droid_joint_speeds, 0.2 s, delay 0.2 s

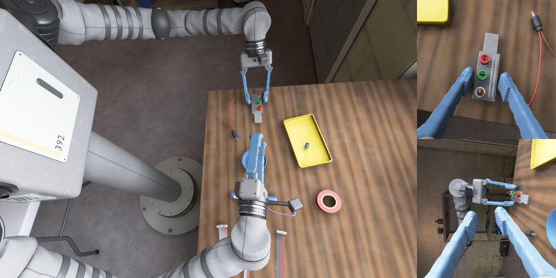R joints 20 28 -24 97 -92 66 -10, 542 -41 143, 22 97 -12, 22 -17 -96, 30. L joints 43 34 -39 78 -131 104 -103, 575 177 20, -5 -57 -82, -100 8 0, 42. Camera 493 -245 685, -14 39 -91, 98 -7 -18

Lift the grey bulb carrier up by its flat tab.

[0.00, 0.00, 0.00, 0.00, 0.00, 0.00, 0.00, 0.76, -0.01, 0.00, 0.00, 0.01, 0.00, 0.00, 0.00, 0.76]
